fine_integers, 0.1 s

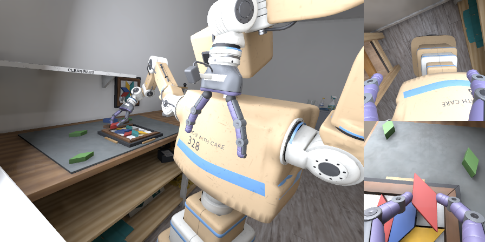R 191 -617 863, 66 26 -71, 37 -93 0, 34, tips 0 -25 146, 0 25 147. L 228 97 1032, 0 0 -100, -1 -100 0, 126, tips 0 75 146, 0 -74 147. Base. Camera 504 311 1145, -64 -73 -24, -77 63 11
19141,-61707,86259,-27293,-5181,-11358,3358,0,-2540,14567,0,2478,14654,22771,9685,103200,31411,-133,-68,12610,0,7455,14602,0,-7402,14657,0,0,0

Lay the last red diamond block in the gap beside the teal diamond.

13105,-62214,86056,-27369,-4987,-11396,1891,0,-1983,14409,0,1596,14450,22708,9670,103233,31410,-134,-41,12610,0,7455,14602,0,-7402,14657,-11,21,3
